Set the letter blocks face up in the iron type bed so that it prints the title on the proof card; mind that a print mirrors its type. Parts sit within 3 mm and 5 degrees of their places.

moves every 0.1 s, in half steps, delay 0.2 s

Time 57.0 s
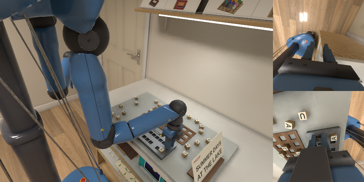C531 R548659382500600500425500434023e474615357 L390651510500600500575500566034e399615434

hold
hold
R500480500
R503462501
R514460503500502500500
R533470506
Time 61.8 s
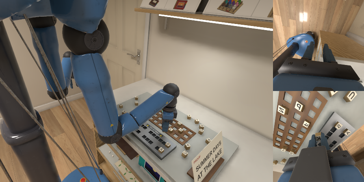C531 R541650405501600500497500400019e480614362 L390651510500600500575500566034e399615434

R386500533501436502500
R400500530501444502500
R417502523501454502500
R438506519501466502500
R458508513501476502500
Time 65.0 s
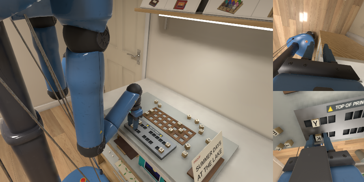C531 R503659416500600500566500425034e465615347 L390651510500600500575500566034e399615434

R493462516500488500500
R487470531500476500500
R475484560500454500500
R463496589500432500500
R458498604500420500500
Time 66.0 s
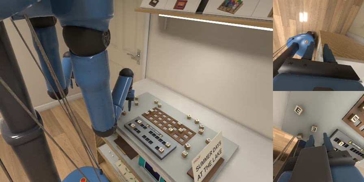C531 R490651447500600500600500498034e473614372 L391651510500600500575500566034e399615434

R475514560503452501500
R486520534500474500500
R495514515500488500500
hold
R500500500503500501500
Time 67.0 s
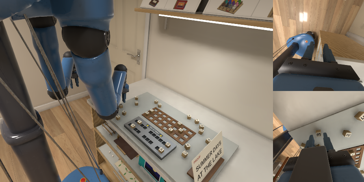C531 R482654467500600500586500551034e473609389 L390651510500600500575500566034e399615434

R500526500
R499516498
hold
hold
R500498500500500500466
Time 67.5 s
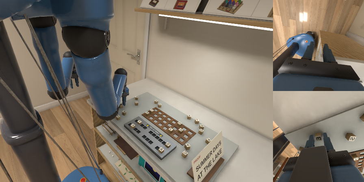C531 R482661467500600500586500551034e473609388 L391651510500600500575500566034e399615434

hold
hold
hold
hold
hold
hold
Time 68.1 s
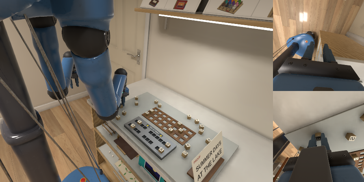C531 R482661467500600500586500551019e473609388 L390651510500600500575500566034e399615434

hold
R500472500
R501446497500502500500
R504450490500512500500
R512470478500528500500
R523486456500554500500
R535496436498576501500
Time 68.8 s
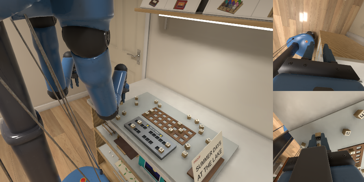C531 R482652466500600501588500548019e473609388 L390651510500600500575500566034e399615434

R539500426498588501500
R541500425500592500500
R541500425500594500500
R539500426498594501500
R539502426497594499500
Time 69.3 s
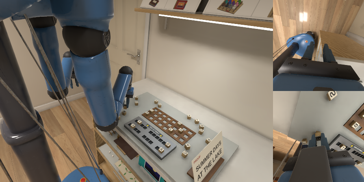C531 R491650449500600501598500478019e474613374 L391651510500600500575500566034e399615434

R540502423497594499500
R540500423500594500500
R541500425500594500500
R541500425498594501500
R541500425498592501500
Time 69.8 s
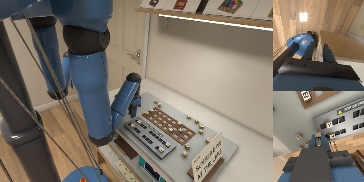C531 R502651428500600501542501409019e471615358 L390651510500600500575500566034e399615434

R540500428499590498500
R537500431499586498500
R532502440497576499500
R527502450497562499500
R520504464499546498500
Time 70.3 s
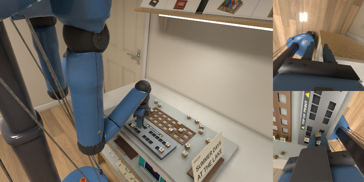C531 R513651408500600501457501410019e464615348 L390651510500600500575500566034e399615434

R514506475500532500500
R507506486500516500500
R504504494500506500500
hold
hold
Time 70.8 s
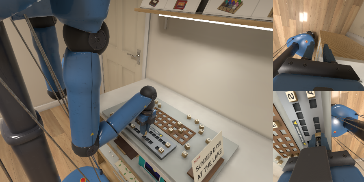C531 R518652398500600500425500433019e461614347 L390651510500600500575500566034e399615434

hold
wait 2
R500510500
R500520500
R500522500
R500518500
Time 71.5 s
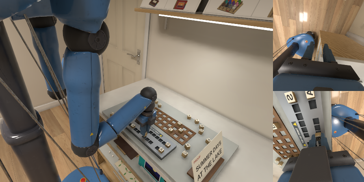C531 R518654398500600500425500434019e460614347 L390651510500600500575500566034e399615434

R500518500
R500516500
R500508500
R500502500
hold
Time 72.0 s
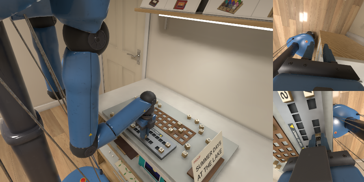C531 R518659398500600500425500434019e460614346 L390651510500600500575500566034e399615434

hold
R500500500500500500515
hold
hold
hold
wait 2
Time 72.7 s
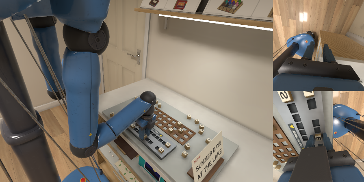C531 R518659398500600500425500434034e460614346 L390651510500600500575500566034e399615434

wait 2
R500480500
R502462499500498500500
R514462492500488500500
R530472483500474500500
R555484471500450500500
R577494460497430499500
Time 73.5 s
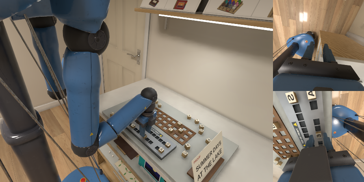C531 R519653397500600500428500431034e461614347 L390651510500600500575500566034e399615434

R589498453499420498500
R594500451500414500500
R598500449499412498500
R597500447499412498500
R592504450497416499500
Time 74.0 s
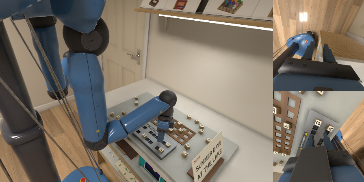C531 R540650387499600501485501401034e470615355 L390651510500600500575500566034e399615434

R585506455497422497500
R564512467499442498500
R537520480499466498500
R516516491499484498500
hold
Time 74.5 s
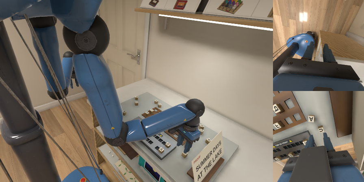C531 R563652374499600500555501416034e488613359 L391651510500600500575500566034e399615434

hold
hold
hold
R501512502
R501524502500498500500
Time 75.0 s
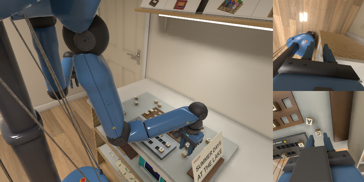C531 R565654373500600500561500421034e489613359 L390651510500600500575500566034e399615434

R500530500
R500526500
R500516500
hold
hold
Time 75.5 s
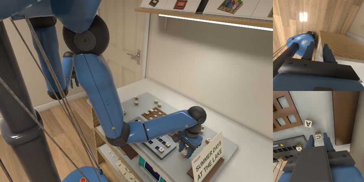C531 R565660373500600500561500421034e488613358 L390651510500600500575500566034e399615434

R500498500500500500466
hold
hold
hold
hold
hold
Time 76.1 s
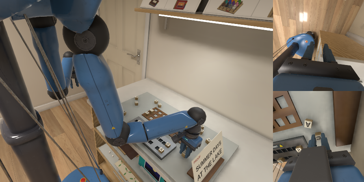C531 R565661373500600500561500421019e488613358 L390651510500600500575500566034e399615434

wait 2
R500486500
R500472500
R500466500
R498468501500502500500
R493470505500512500500
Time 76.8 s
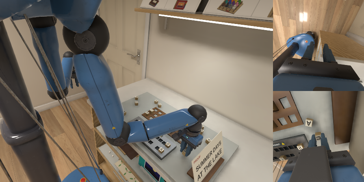C531 R565657373500600500561500421019e488613359 L391651510500600500575500566034e399615434

R485474510500528500500
R471486518500554500500
R459496527500578500500
R453500532501588502500
R452500535501592502500
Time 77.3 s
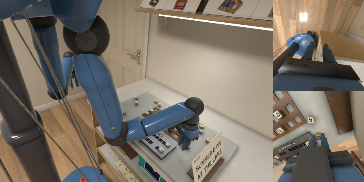C531 R561651376501600500534500406019e487614359 L391651510500600500575500566034e399615434

R453500532501592502500
R455500531502588499500
R461502527502576499500
R468504522501564502500
R476506516501548502500
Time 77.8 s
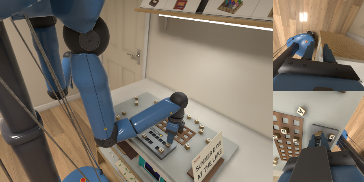C531 R548651386501600500451500413019e477615358 L391651510500600500575500566034e399615434

R483506511500532500500
R491504506500518500500
R497502503500508500500
hold
hold
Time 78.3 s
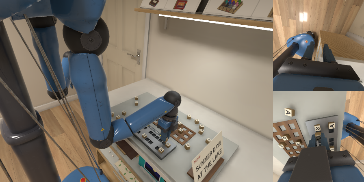C531 R543652389500600500425500434019e473615357 L390651510500600500575500566034e399615434

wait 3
R497512499
R497522499500498500500
R500522500
R500518500
R500516500
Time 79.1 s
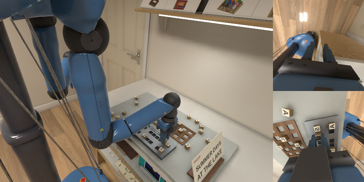C531 R543655389500600500425500434019e472615356 L390651510500600500575500566034e399615434

R500514500
R500508500
hold
R500500500
hold
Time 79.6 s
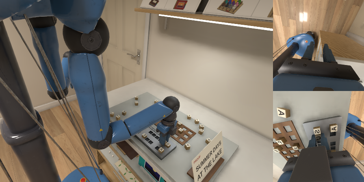C531 R543659389500600500425500434019e472615356 L390651510500600500575500566034e399615434

R500500500500500500515
hold
hold
hold
hold
hold
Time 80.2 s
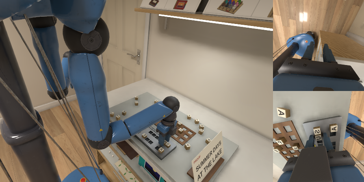C531 R543659389500600500425500434034e472615356 L391651510500600500575500566034e399615434

R500480500
R502462499
R518462501499502498500
R540470503496506495500
R576484506490510491500
R607496508485514489500
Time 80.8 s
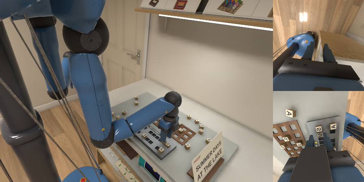C531 R545652389501600499424500435034e474615357 L390651510500600500575500566034e399615434

R623498510482516488500
R627498511481516486500
R629498510481516486500
R627498509479516487500
R618500508480516489500
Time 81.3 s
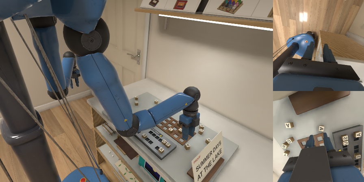C531 R576651392511598483416500446034e496610367 L391651510500600500575500566034e399615434

R603502510485514489500
R574512507490508491500
R540518503493504494500
R515512500
R503504501
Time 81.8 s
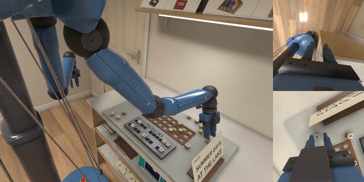C531 R603653393515593467410499457034e521596379 L391651510500600500575500566034e399615434

hold
R500500500
R500502500
R500512500
R500524500
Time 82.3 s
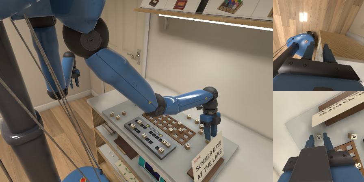C531 R604654394516593467410500457034e523594380 L390651510500600500575500566034e399615434

R500528500
R498526501
R498514501
R500504500
hold
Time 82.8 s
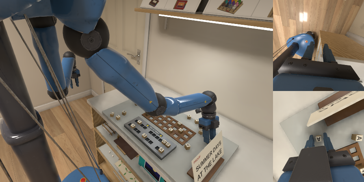C531 R604660394516593466410500457034e523594380 L391651510500600500575500566034e399615434

R500498500500502500466
R500498500
hold
hold
hold
hold
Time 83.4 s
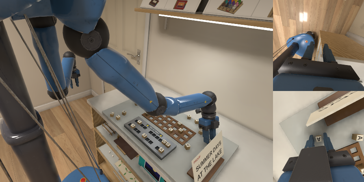C531 R604660394516593466409500458033e523593380 L391651510500600500575500566034e399615434

hold
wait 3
R500472500
R499446503500498500500
R493452514500494500500
R486470529498488501500
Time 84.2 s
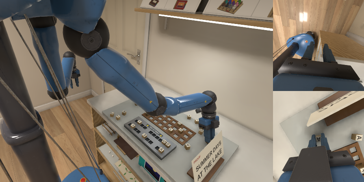C531 R604658394516593466409500458019e523594380 L391651510500600500575500566034e399615434

R477484559498476501500
R467496585500466500500
R462500598500462500500
R461500600500460500500
R463502595500462500500
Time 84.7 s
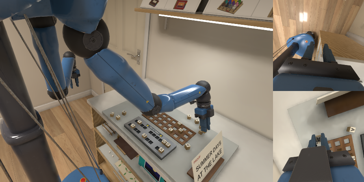C531 R599650406522593470419500442019e518596384 L391651510500600500575500566034e399615434

R467508583500468500500
R477514559502478499500
R488518533503486501500
R495524513
R500528504500498500500
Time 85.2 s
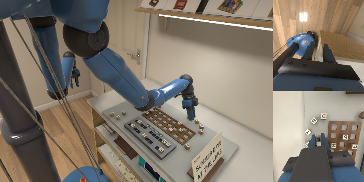C531 R590652430531592477441500420019e512597391 L390651510500600500575500566034e399615434

R500526500
R499520498
R499514498
R500510500
hold
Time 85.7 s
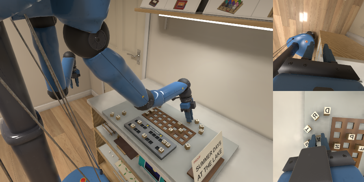C531 R590659432531593479443500418019e512596392 L391651510500600500575500566034e399615434

R500500500
hold
hold
R500500500500500500515
hold
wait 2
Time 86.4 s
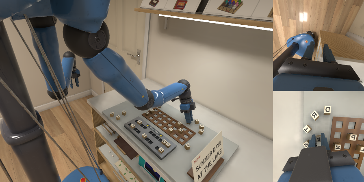C531 R590660432531593479443500418019e512596392 L390651510500600500575500566034e399615434

hold
hold
R497478499
R497460499
R500462500501490502500
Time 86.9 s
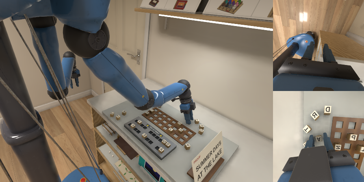C531 R590660432531593478443500418034e512596392 L391651510500600500575500566034e399615434

R501472502502476506500
R502486504505456511500
R500498506506438515500
R500502504504428516500
R500502504503424518500
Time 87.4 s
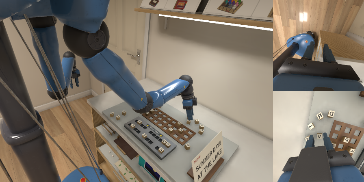C531 R589652433529595489466499406034e511598389 L390651510500600500575500566034e399615434

R499504503499424520500
R499502503497424519500
R497502503494424517500
R497504499492424516500
R497504499490428513500
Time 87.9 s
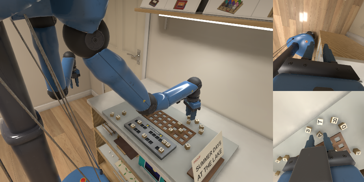C531 R589653434513599505537500407034e514597386 L390651510500600500575500566034e399615434

R497502497489438511500
R499502498492458507500
R499502498495476504500
R499502498498488501500
hold
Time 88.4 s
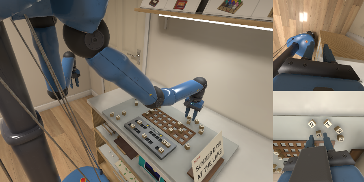C531 R589654433500600501580500441034e522591389 L391651510500600500575500566034e399615434

hold
R500498500
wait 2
R500512500500498500500
R501524502
R501528502
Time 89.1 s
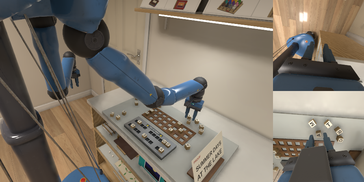C531 R589655433500600500583500444034e522591389 L391651510500600500575500566034e399615434

R500526500
R499516498
hold
hold
R500498500500500500466
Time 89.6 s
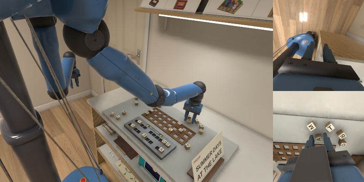C531 R589661433500600500583500444034e523590390 L391651510500600500575500566034e399615434

hold
hold
hold
hold
hold
hold
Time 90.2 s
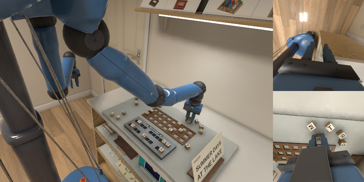C531 R589661433500600500583500444019e523590390 L391651510500600500575500566034e399615434

hold
R500472500
R496446500
R481452497500512500500
R460470492499528503500
R427484484499552503500
R397496479500576500500
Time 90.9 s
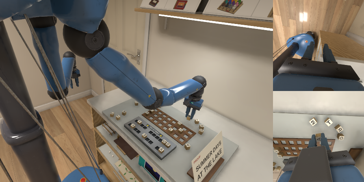C531 R586652433501600500579500439019e520592389 L391651510500600500575500566034e399615434

R378502476500588500500
R373500474501592502500
R372500472499592503500
R373502474499592503500
R376502477501590502500
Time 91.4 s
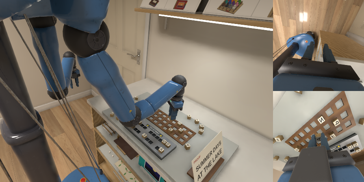C531 R556650427501600500515500401019e498608378 L390651510500600500575500566034e399615434

R382502477501586502500
R398502479499576503500
R415502483499562503500
R436506487501546502500
R458508491501532502500
